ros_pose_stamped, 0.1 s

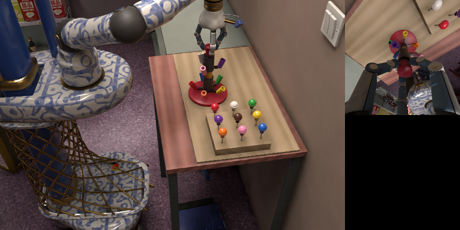R 519 -2 213, -1 0 -100, -87 -48 1, 31, tips 0 -18 147, 23 13 147, -23 13 147. Base. Camera 390 -1074 916, -1 73 -69, 100 -2 -4
pose: {position: {x: 0.5186, y: -0.0022, z: 0.2132}, orientation: {x: 0.862, y: -0.508, z: -0.006, w: 0.003}}
gripper: {position: 0.0306}
thumb: {thumb_x: 0.0000, thumb_y: -0.0178, thumb_z: 0.1468}
index: {index_x: 0.0225, index_y: 0.0131, index_z: 0.1468}
middle: {middle_x: -0.0227, middle_y: 0.0129, middle_z: 0.1470}
base: {forward: 0.0000, left: 0.0000, turn_left: 0.000}

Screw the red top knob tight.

pose: {position: {x: 0.5187, y: -0.0022, z: 0.2136}, orientation: {x: 0.835, y: -0.550, z: -0.006, w: 0.003}}
gripper: {position: 0.0258}
thumb: {thumb_x: 0.0000, thumb_y: -0.0131, thumb_z: 0.1469}
index: {index_x: 0.0206, index_y: 0.0120, index_z: 0.1463}
middle: {middle_x: -0.0203, middle_y: 0.0120, middle_z: 0.1464}
base: {forward: 0.0001, left: 0.0000, turn_left: 0.000}
